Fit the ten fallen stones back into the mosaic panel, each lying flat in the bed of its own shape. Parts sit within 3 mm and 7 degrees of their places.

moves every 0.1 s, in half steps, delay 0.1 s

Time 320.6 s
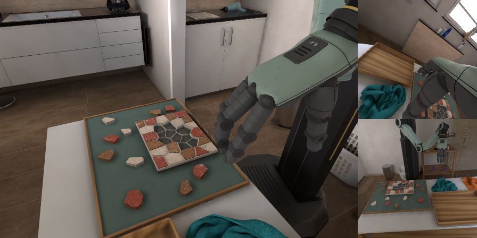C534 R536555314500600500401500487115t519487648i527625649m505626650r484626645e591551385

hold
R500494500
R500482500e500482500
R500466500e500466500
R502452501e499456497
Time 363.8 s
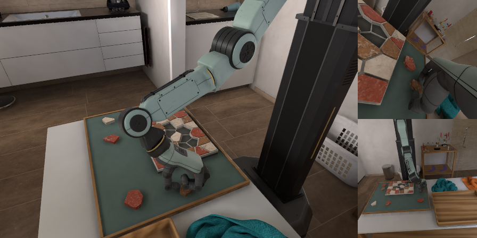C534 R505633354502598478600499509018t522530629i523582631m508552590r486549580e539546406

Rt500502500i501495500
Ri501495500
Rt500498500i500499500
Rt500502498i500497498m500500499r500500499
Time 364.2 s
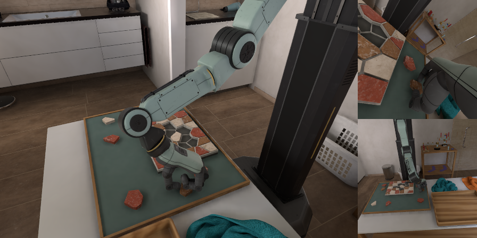C534 R505633354502598478600499509014t522532629i524578631m508552590r486549580e539546406

Rt501505497i501494497m500500496r500500496
Rt501510497i502491496
R499496502m500500496r500500496
R499484502500502500500i501489496m500500496r500500497
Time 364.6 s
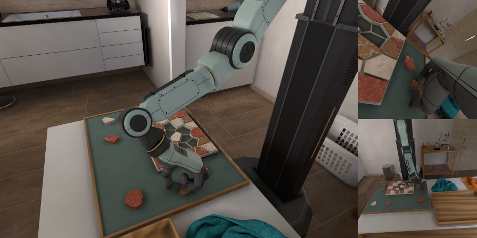C534 R505633354502598478600499509014t523532629i524578631m508553586r486549577e539546406

R501472503500506500500i501490496m500500496r500500497
R504476512500522500500t500509496m500500496r500501497
R504484521500540500500
R503490529500552500500m500500496r500501497
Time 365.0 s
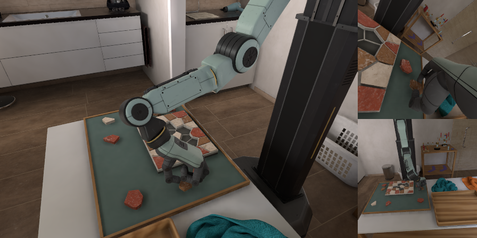C534 R505628356499598479600500496014t523532630i523578631m508553581r486549572e543551411

R502492531498558499500
R503494534498564499500m500501497r500501497
R504496536500572500500
R504496538500576500500
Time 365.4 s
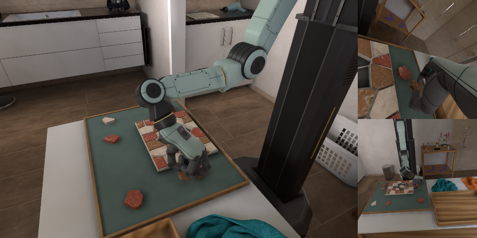C534 R506626363490598481587500451014t523532630i523578631m508553577r486551569e555562424

R504494538498576499500r500501499
R504494538497576501500
R504496538499576502500
R502498538500574500500
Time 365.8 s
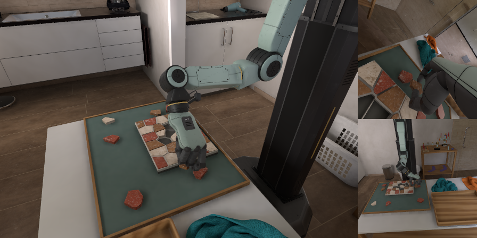C534 R506624372481598489545499411014t523532630i524578631m508554576r486552568e574570437

R502498538499576502500
R501498535501574503500
R502498533501568503500
R500498532499564502500
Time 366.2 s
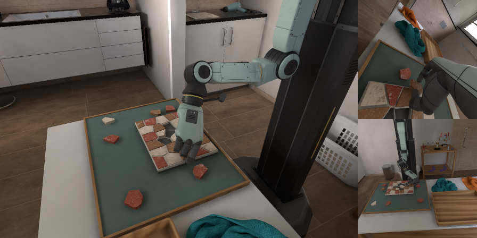C534 R506624381478598502489499401014t523532630i524578631m508554576r486552568e593572446

R501500529499560502500
R500500526502556501500
R498500525502554501500
R498500525502552501500
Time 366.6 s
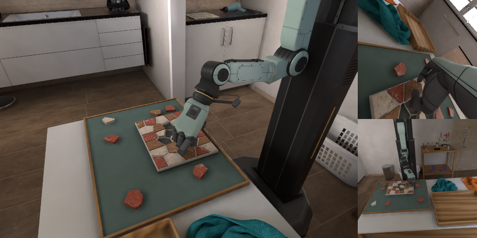C534 R506623388481598511446499416014t523532630i524578631m508554576r486552567e603572451

R500500526501552503500
R500502526502552501500
R498502525502554501500
R498500527502554501500
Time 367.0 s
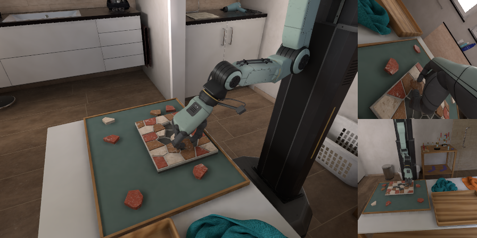C534 R506623394487598517417499444014t523532630i524578631m508554576r486552567e606571455

R499500528500556500500
R499502530500562500500
R497502533503566499500
R497504538503570499500
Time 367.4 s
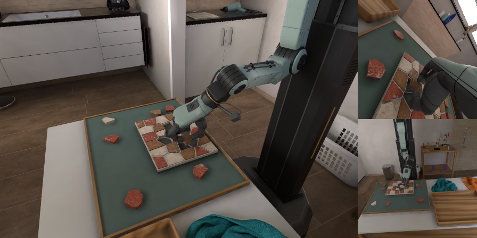C534 R506623401495598521401498487014t523532630i524578631m508554576r486552568e604571455

R498506536503570499500
R499506530503560499500
R499506523503546499500
R500508515501528498500
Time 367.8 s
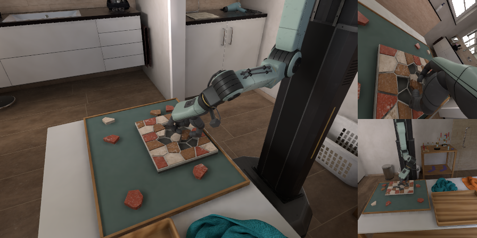C534 R506624408505598520406498535014t523532630i524578631m508554576r486552567e597572449

R500508506501514498500
R499504502
hold
hold
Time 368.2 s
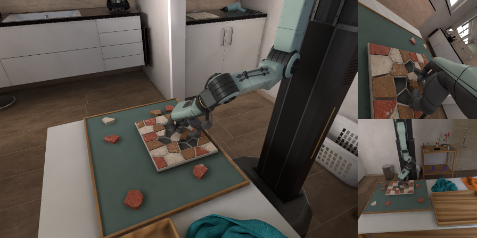C534 R506625410508598520410498544014t523532630i524578631m508554576r486552567e595572447

hold
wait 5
R500506500500502500500
R500512500t499509496
R500514500
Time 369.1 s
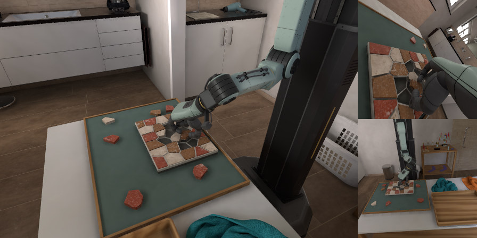C534 R506626410508598520410499544014t523532630i524578631m508554576r486552567e594572447

R502512501
R500510500
R500506500
R500504500
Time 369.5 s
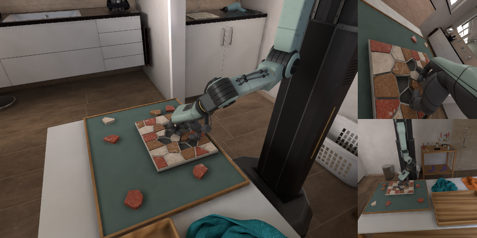C534 R506629410508598520411498545014t522532630i523578631m508554576r486552567e594572447

hold
hold
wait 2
Rt500505498i501495499
Rt500499500i500499500
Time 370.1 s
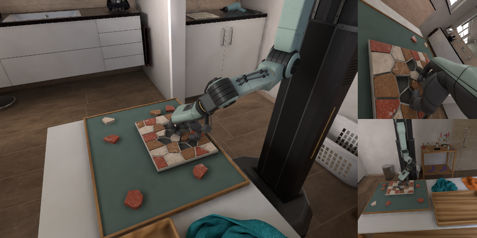C534 R506629410508598520411498545014t522532630i524577631m508554576r486552567e595572447

Ri500501500
Rt500499500
Rt500499500i500502500
Rt500498500i500503501
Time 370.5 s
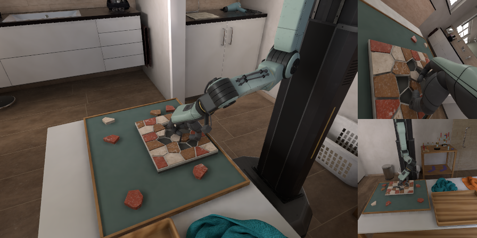C534 R506629410508598520411498545015t522531630i524577630m508554576r486552567e595572447

Rt500497500i499505501
Rt500498500i499505501
Ri499505501
Ri499505501
hold
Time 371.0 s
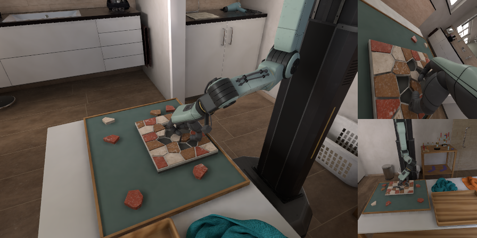C534 R506629410508598520410498544020t522528630i523582630m508554576r486552567e594572447

Ri500503502
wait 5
Ri499501502
hold
Ri500501502
R500502500t500499500i500504501m500500501r500500501
R499490497501498498500t500496499i499509501m500499506r500498505
R494476489498492499500t500493501i498513502m500500507r500497508
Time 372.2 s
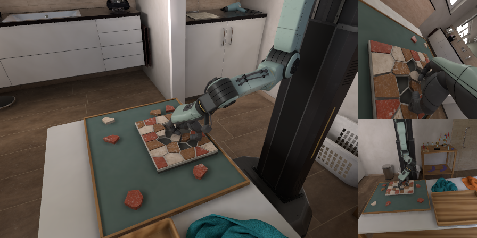C534 R506628410508598520410498544022t522527630i523584631m508554577r486551568e594572447

R478470463496478500500t498493505i498509505m500500507r500497508
R463472437495462502500i499503504m500500507r500499506
R451478415492448503500t499498503r500500504
R442484398488440502500t500499501i500498500m500500503
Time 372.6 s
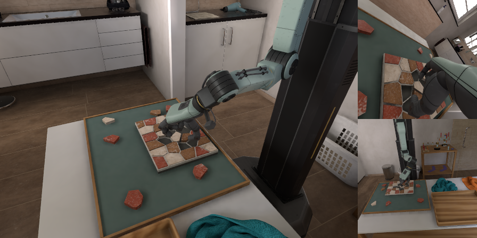C534 R502623402504598519404499529035t520520634i521595636m508553586r486548577e592572445

R438490392487436499500m500500502
R436494394487434499500
R436498394487434499500
R436502394488436497500
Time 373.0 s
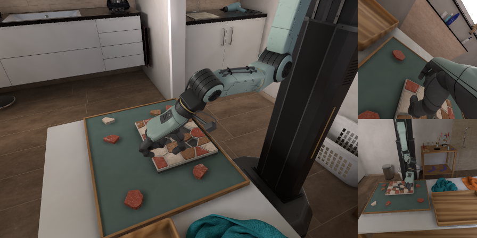C534 R486621375497599511403500475035t520519635i521593636m508553590r486548579e583571437

R438506399488438497500
R440510404487442495500
R449512419489450495500
R459514436491460496500
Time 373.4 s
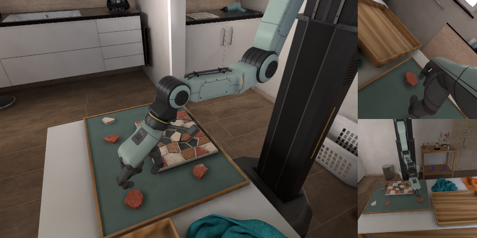C534 R473622353498600503425500434035t520519635i521593636m508553590r486548579e566566426

R475516460494476498500
R488514482496488498500
R498510495
hold
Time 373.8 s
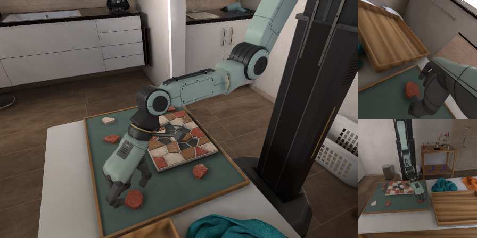C534 R468626345500600500437500423035t520519635i521593636m508553590r486548579e555560420

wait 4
R500500500
hold
hold
R503510499
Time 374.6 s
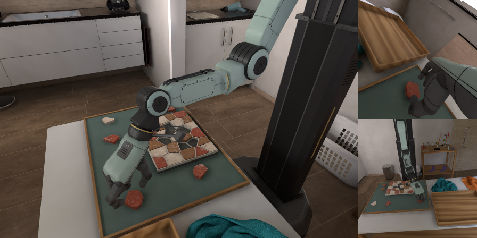C534 R468626345500600499437499423035t520519635i521593636m508553590r486548579e555560420

R504520500499502502500
R504526500
R504526500
R502520501
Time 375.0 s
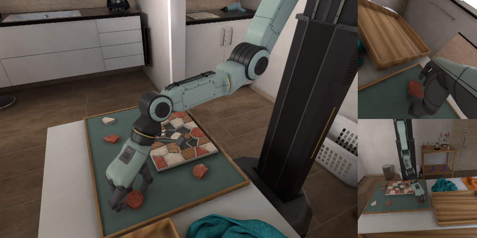C534 R469630345499600499436499423035t520519635i521593636m508553590r486548579e555561420

R500514500
hold
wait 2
Rt502504494i501497494
Rt502505494i501495494
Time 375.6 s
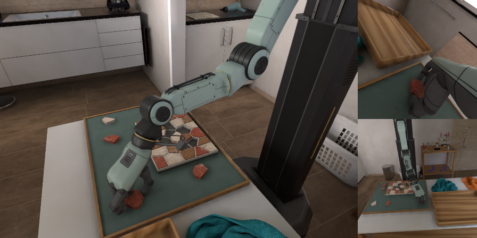C534 R469633345499600499436499423035t520519635i521593636m508553590r486548579e555560420

Rt501504495i501495496
Rt501503499i501496500
Ri500495500
Rt500502500i500495500
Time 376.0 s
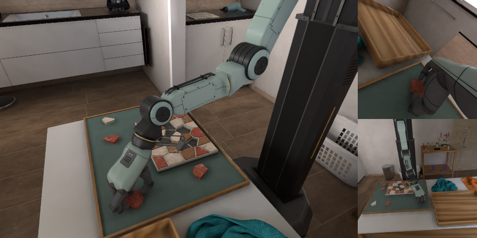C534 R469633345499600499436499423027t522524629i522587630m508553590r486548579e555561420

Rt499499501i500499499
Rt500503500i501496498m500500498r500500498
Rt500507499i501493497m500499496r500500496
Rt500508498i501492497
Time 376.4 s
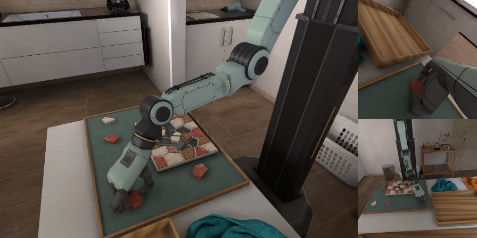C534 R469633345499600499436499423026t522524630i522585630m508553590r486548579e555561420

R499492502t501510496i502490497m500500496r500500497
R499478502m500500496r500500497
R507470516500512500500m500500496r500500497
R522472541500534500500t500509497i501489497m500500496r500501497
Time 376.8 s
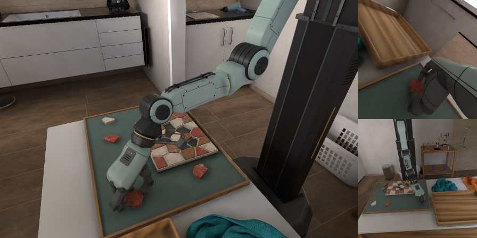C534 R469631345499600499436499423025t523525629i523586631m508552584r486549574e556561420

R531478562500550500500m500500496r500501497
R533484572500556500500
R534490575502558501500m500501497r500501497
R536494575502560501500
